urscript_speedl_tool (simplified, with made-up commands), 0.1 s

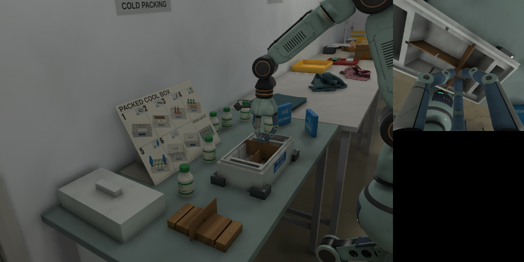R 211 449 1007, -2 100 -2, 58 3 81, 16, tips 0 -16 147, 14 8 147, -14 8 147. Base. Camera 566, -2 38 93, 100 6 0

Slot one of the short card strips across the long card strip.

speedl(in_tool([-0.002, -0.016, 0.028, -0.07, 0.00, 0.00]), a=5)
rq_move(227)
set_thumb([0.000, 0.000, 0.000])
set_index([0.000, 0.000, 0.000])
set_middle([0.000, 0.000, 0.000])
set_base([0.000, 0.000, 0.00])
